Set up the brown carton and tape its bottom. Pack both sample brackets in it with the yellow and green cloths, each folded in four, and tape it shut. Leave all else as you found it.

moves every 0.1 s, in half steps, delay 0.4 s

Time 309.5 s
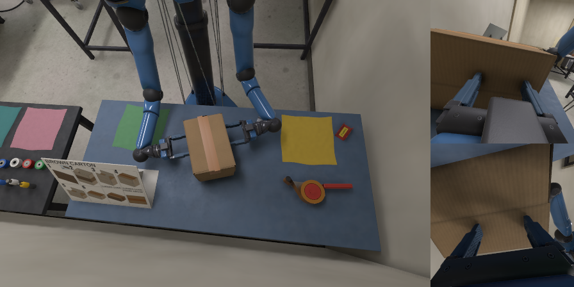C569 R452736336598500521479500598085e405727403 L499736346402500479479500598084e526731432

hold
hold
hold
hold
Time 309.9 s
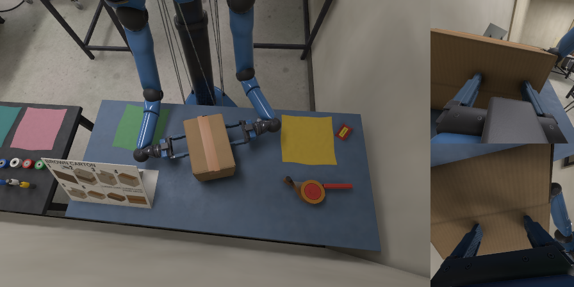C569 R453736336598500521479500598086e405727403 L499736346402500479479500598084e526731432

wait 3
R504498500 L496498500
R504496500 L496496500
R504490500 L494490501
R505486502 L494486501
R505482502 L495482503
R505478502 L494478501
R508474503504502500500 L495474503505500502500
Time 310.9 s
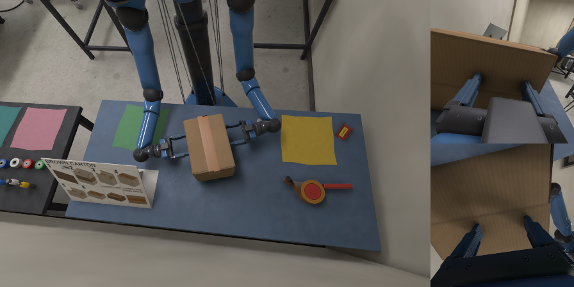C569 R453736336598500521479500598086e405727403 L499736346402500479479500598084e526731432

R508468503510502502500 L496468502510500502500
R512462501515500504500 L500462500515502504500
R513460500522500504500 L502458499521502505500
R513460504528502506500 L501460502526500507500
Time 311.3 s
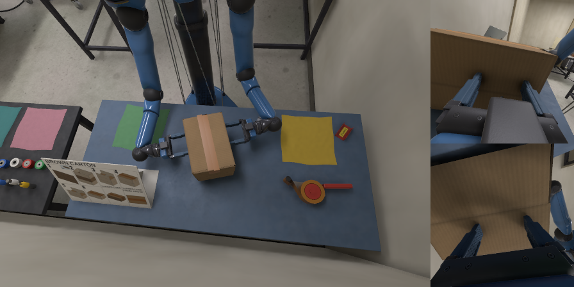C569 R453732336598500521479500598086e405727403 L499732346402500479479500598084e526731432

R514460506528502506500 L502458504528500506500
R517462503528500506500 L502462504528500506500
R516466501530500507500 L504468503529500508500
R515472504530502507500 L504472503529500508500
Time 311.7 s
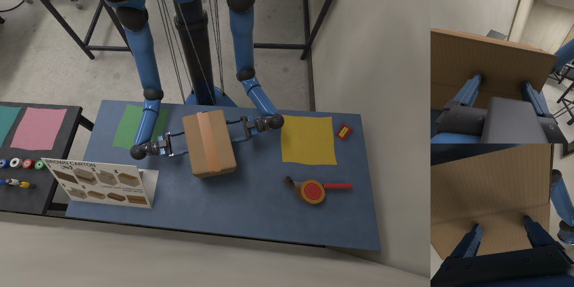C569 R454725336598500521479488597086e406727403 L500724346402500479479488597084e526731431

R517476503530502507500 L504474500529502508500
R516478501530500507500 L504478500529502508500
R516482501530500507500 L503480501528500506500
R516488501530500505500 L503484501528500506500
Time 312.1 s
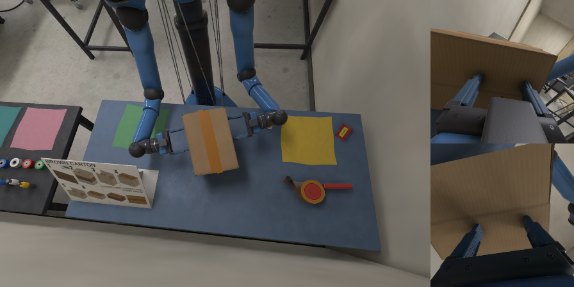C569 R456717337598500521480466592086e406727403 L502717346402500479480465592084e527731431

R515488504528502506500 L503486501529500508500
R515488504529502508500 L504488500529502508500
R516490501530500507500 L504490498529502508500
R516492501530500507500 L503490501529500508500
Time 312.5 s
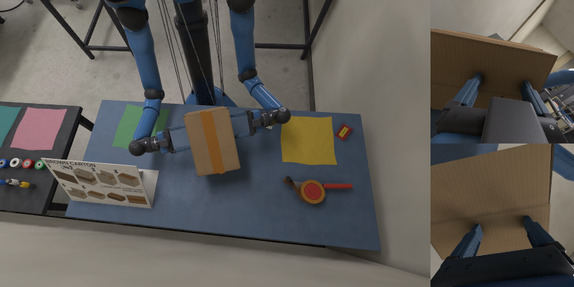C569 R458712337598500521482445581086e407727403 L504712346402501479482445581084e528730429

R516494501530500507500 L503492501529500508500
R516500501530500507500 L502498499529500508500
R516504501530500507500 L502502499529500508500
R516506501530500507500 L503502496528502506500
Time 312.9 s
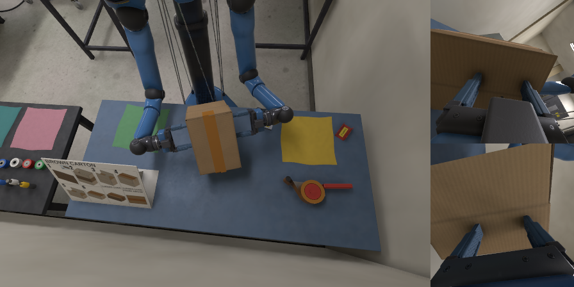C569 R460710337598499521485427567086e408727403 L506710346402501480486427567084e530730428

R515506499529500508500 L503504496528502506500
R515510499529500508500 L504508498529500508500
R516512501530500507500 L504510498529500508500
R514512502530500507500 L502508499529500508500
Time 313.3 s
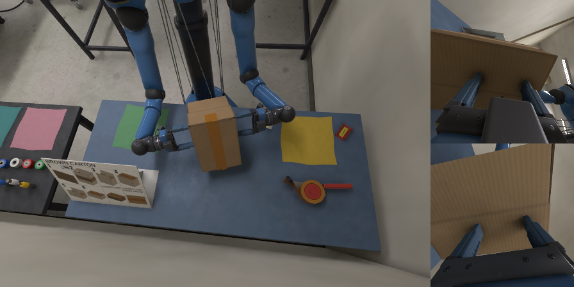C569 R462710337598499521488415551086e408727403 L508709346402501479488415551084e530729427

R513510500530500507500 L501506497529500508500
R513506500531500509500 L503506496529500508500
R515504499530500510500 L503504496529500508500
R515502499529500508500 L503502496529500508500
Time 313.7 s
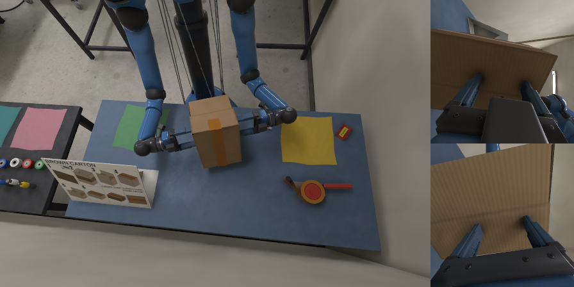C569 R464712336598498521493404528086e409727403 L510711345402501480493404527084e531729426

R515502499530500507500 L504500494529500508500
R514502497530500507500 L503498492529500508500
R514498497529500508500 L501498493529500508500
R514498497529500508500 L501498493529500508500
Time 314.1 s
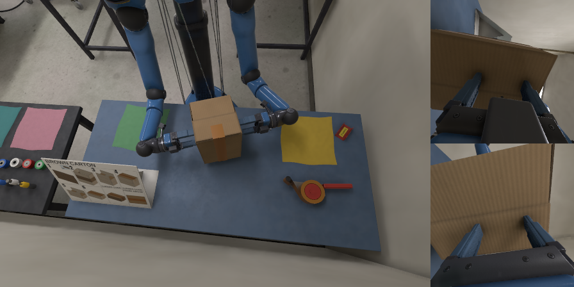C569 R466713336598499520497400508086e409727403 L511713345402502480497400508084e532729426

R515502499530500507500 L503498492530500507500
R516502496530498507500 L503500492530500507500
R515504495529498508500 L503502492529500508500
R513506496529500508500 L501506493529498508500
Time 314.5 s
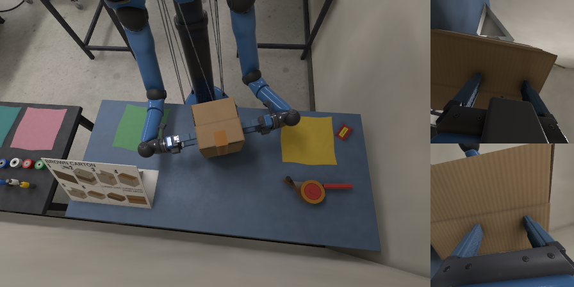C569 R468713335598499520502402483086e410727402 L514713344402501480502402482084e533728424

R513510496530500507500 L500510491529498508500
R514512493530498507500 L501510488529500508500
R513512491530498507500 L500510487529500508500
R514512493530500507500 L500510487530500507500
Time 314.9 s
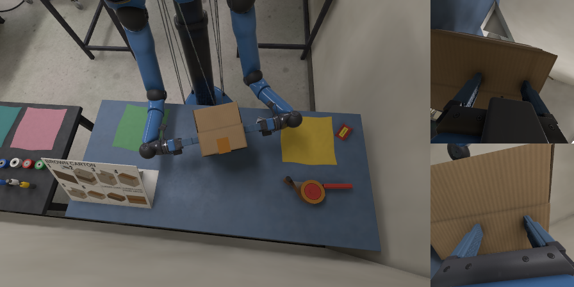C569 R470714333598498520506408461086e410726401 L515713342402501481506408460084e535727422

R515512495529500508500 L501510488530498507500
R514514493529498508500 L499514489529498508500
R512516492529498508500 L499516489529498508500
R513520494530500507500 L499518485530500507500
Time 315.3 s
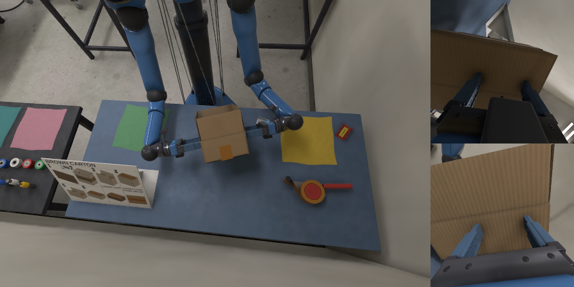C569 R471716331598498520510418443086e411725399 L517716340402501481510418443084e536726420

R512524492530500507500 L499524485530500507500
R511526490529498508500 L497528486529498508500
R511528490529498508500 L496530487529498508500
R510530493530500507500 L497530486530500507500
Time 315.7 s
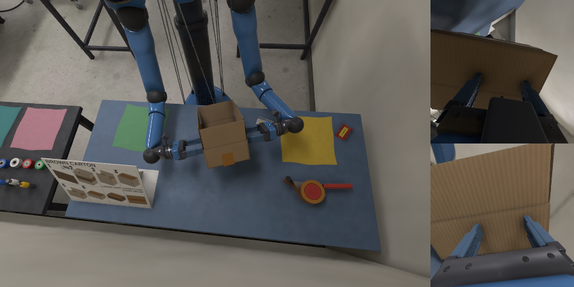C569 R472719329598499519514434426086e411725397 L518719338402501481514434426084e537725419

R510532493530500507500 L497532486530500507500
R509536491530498507500 L496534487530498505500
R509538491530498507500 L496536487530498505500
R511538495529500508500 L496538488528498506500
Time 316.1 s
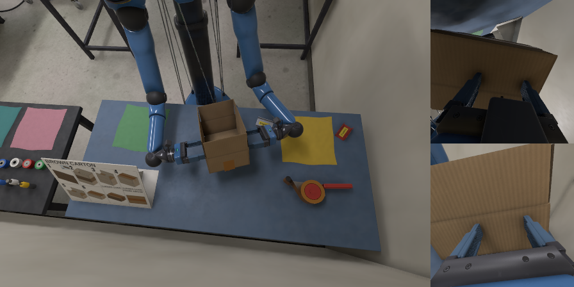C569 R473724326598499519516453413086e412723395 L519724335402501481516453413084e538723416

R510540497526500507500 L496542491526498507500
R509538496522498504500 L494536492522498504500
R507532496518498504500 L494530492517498503500
R507524501513500504500 L495526494513500503500
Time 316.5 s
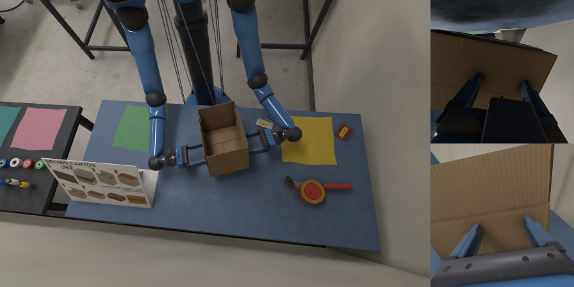C569 R474733323598499519518478404086e412721391 L520733332402501481518478404084e539721413

R508520503508500503500 L494522496508500503500
R506516504 L493516499
R508512503503498501500 L493512499503498501500
R508510503 L493510499
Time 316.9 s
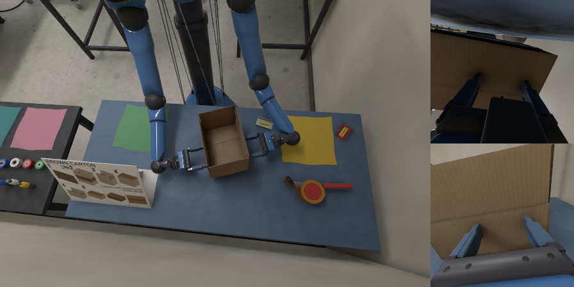C569 R474740322598499519519493402086e412718387 L520740331402501481519493402084e541719410

R508506503 L494506496502500499500
R506502504 L494502496
hold
hold
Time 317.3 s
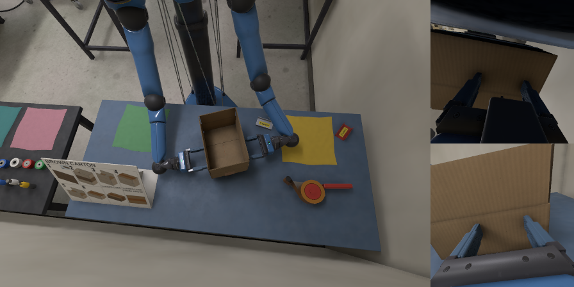C569 R474745322598499519519499402086e412717385 L520745331402500481519499402084e542718408

hold
R506502504
L495502498
R506504504 L495504498
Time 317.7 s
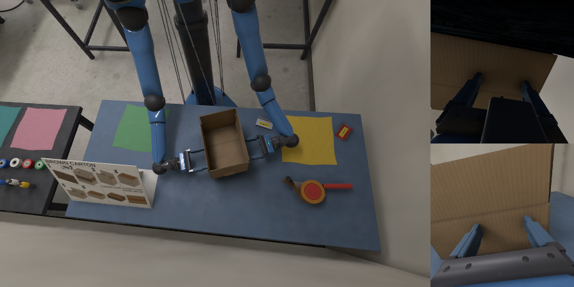C569 R474746321598499519519499402086e413717385 L520746330402501481519499402084e542717407

R506504504 L496504500
R506504504 L496504500
R504504504 L493506499
R504504504 L493506499
R506504504 L495504498
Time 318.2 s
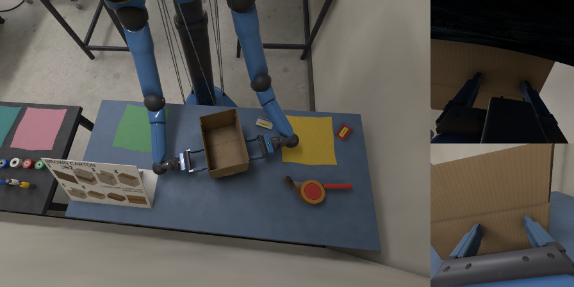C569 R474746321598499519519499402086e413717385 L520746330402501481519500402084e542717407

R506504504 L495504498
hold
R506502504
hold
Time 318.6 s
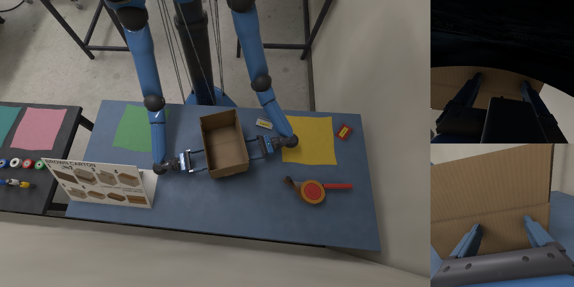C569 R474747322598499519519499402086e413716384 L520747330402501481519499402084e542717407

hold
R504500503503500501500 L497502499
R499500503 L502500499
R491498500 L507498501
R485496496500498500497 L515496504
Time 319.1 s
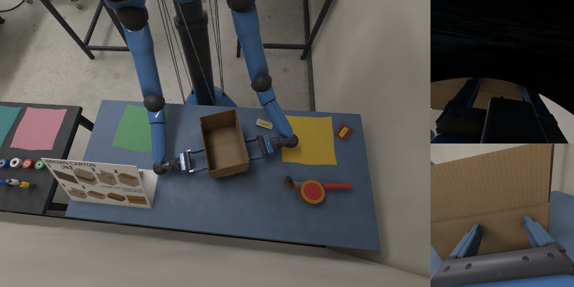C569 R474748322598499519519499402086e413716384 L520748331402501481519499402084e543716406

R480494496497500504500 L519492506499498498500
R479494497496502506496 L520488508499498494497
R479492502495504512500 L518482509497496490500
R482488504491504518497 L514474511496496487500
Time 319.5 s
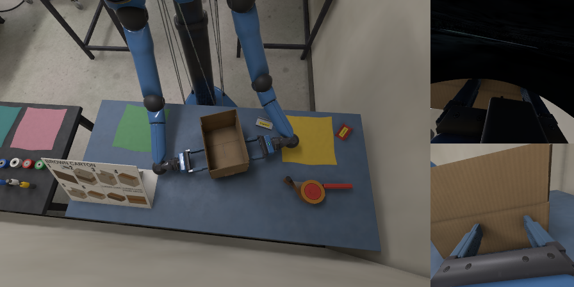C569 R473748322598499519519500402085e412716384 L521748331402501481519500402084e543716406

R483488506488506521500 L511468513495494480496
R483488506486508525500 L509464513494492479495
R484486508485508528500 L506462513493492477500
R486486507485508528495 L504460513493492477500
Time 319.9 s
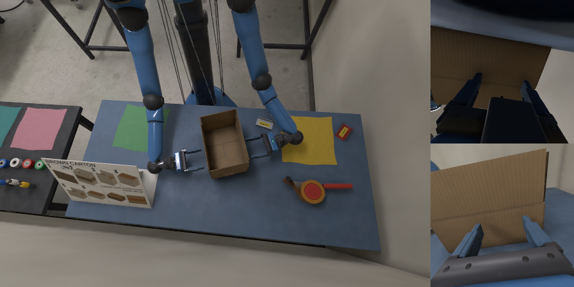C569 R468746321598507517517498401079e410719387 L525745332402506479521497402081e543718409

R486486507486508525500 L504462512492492475500
R486486507486508525497 L504464512492492475495
R486486507486508525500 L501462511491492473500
R486484507487506524497 L499462512491492473497
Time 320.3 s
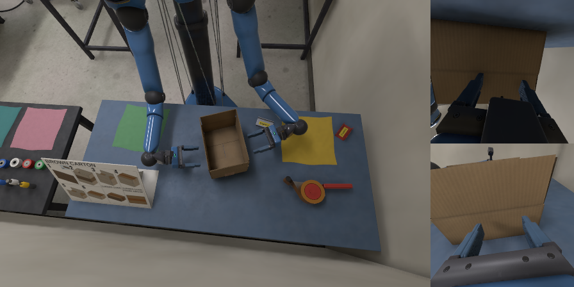C569 R465744323595529509512491401074e409724397 L527737335406522473525487404076e540724418

R484484508487506524500 L496462511492492470500
R484486508486508525497 L496464511492490470497
R486486507486508525500 L496462511490490471500
R486484507487506524500 L497462513490492471500
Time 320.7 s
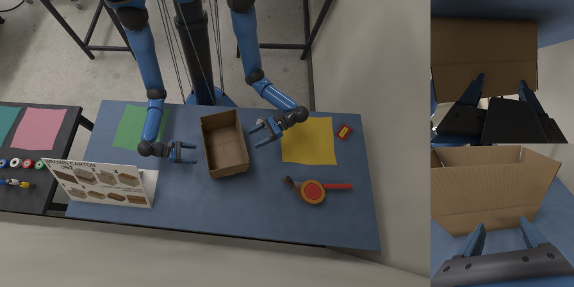C569 R461741325588548499509483402068e410727403 L528728337415538464528475407068e537727423

R484484508488506526500 L499462512493492472500
R485484505487508527495 L496464509493490472495
R486484503486508525500 L486468507492492470500
R485482501486508525497 L478470509492492470497
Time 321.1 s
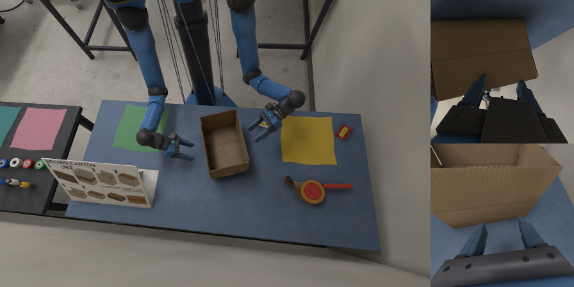C569 R458737326576564489507474404065e411729407 L527720340428553455527462412065e534728426

R486482498487508527500 L468474507492490470500
R486482494487508527497 L460478505490490471497
R487482493487506527500 L455480505491492473500
R487482493487506527500 L455480505493492472500
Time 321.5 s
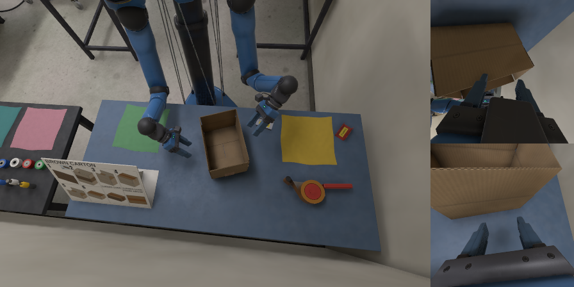C569 R454734327561576478508466406057e412730409 L525712342445564446523450416057e532729426

R487484493486508525500 L460484505494492474500
R490486494488506521500 L464486505494494479500
R494490496492504515500 L475490504496496487500
R496492497496504509497 L485492501496496493497
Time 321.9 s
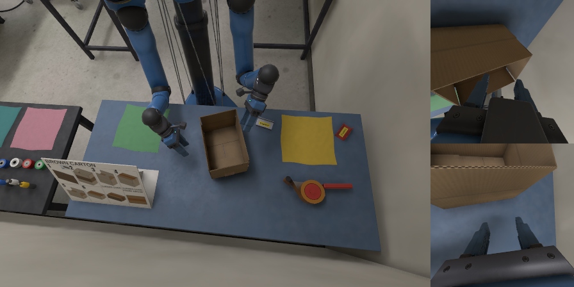C569 R452730326545584468510460409054e415729408 L518708343462569439518441421054e525730426

R497496499 L494496501498498496500
hold
L500500500
hold
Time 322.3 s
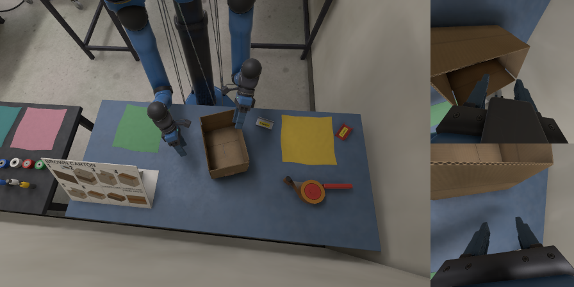C569 R449727325528587459513454412054e418729408 L510705345477571433512434426054e519730426

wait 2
B499499499
B496494496
B493487491
B489480486
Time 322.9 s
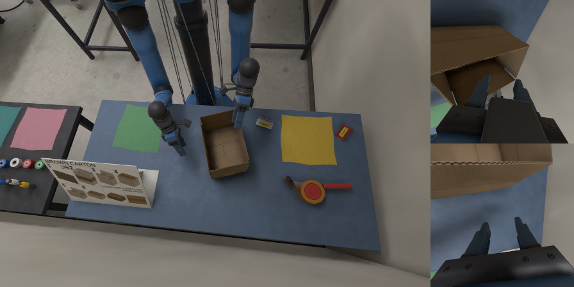C569 R449727325527587458513454412051e418729408 L509704345478571433512434426051e519730426

B485474482
B481468478
L496498502499500498500 B479463475
B477461472
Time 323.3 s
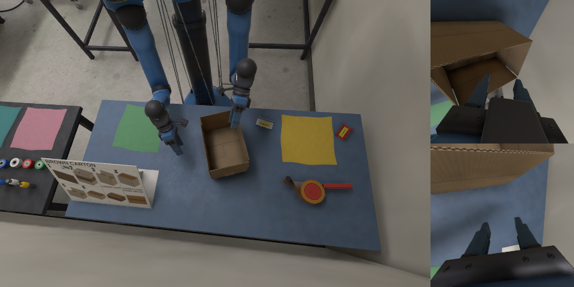C569 R445727326526587458512454412051e414729409 L506705345477571433511434426051e515730427

B475459470
B474457469
L499498503 B474455469
B474456469
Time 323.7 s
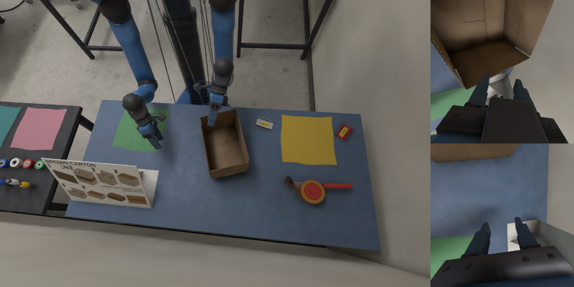C569 R416727335523587456505454411051e396729418 L478704349472571435505434425051e498730429

B474458470
B476460472
B478463474
B481468477
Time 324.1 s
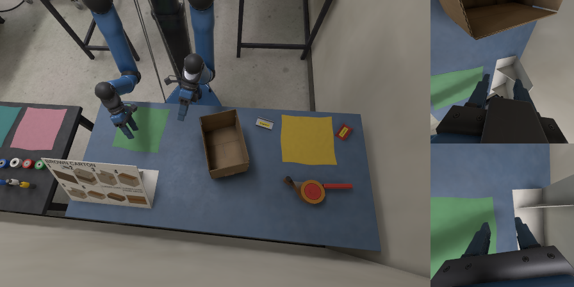C569 R387727347520587454497454411051e371729434 L450704356467571438498434425051e473730435

B484473481
B488479485
R504500498501500502500 B492485489
B495491494
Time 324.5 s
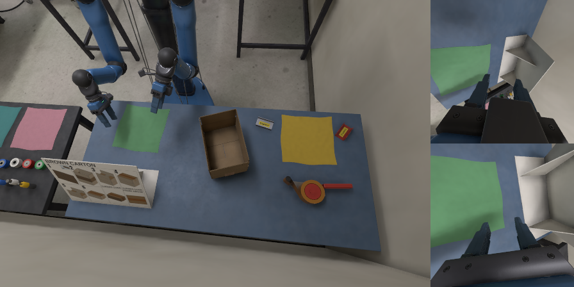C569 R354727365515587453488454412051e349729450 L417704367461571441491433426051e451730442

hold
hold
hold
hold
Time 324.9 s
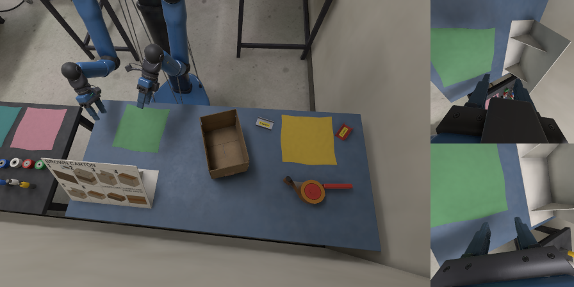C569 R340727373513587452485454413051e338729460 L404704373459571443488433426051e439730447

hold
hold
hold
hold
